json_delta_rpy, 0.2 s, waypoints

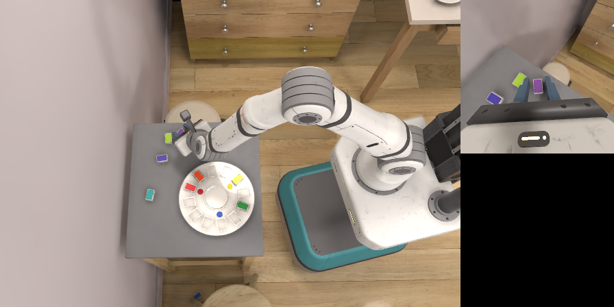R 601 -265 832, 32 -60 -73, -89 -46 0, 31. Base. Camera 570 260 2072, -7 -32 -95, -97 24 0

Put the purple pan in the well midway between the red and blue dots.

{"arm": {"position": {"x": 0.0, "y": 0.0, "z": -8.1}, "rotation": {"roll": 0.0, "pitch": -0.1, "yaw": 0.0}}}
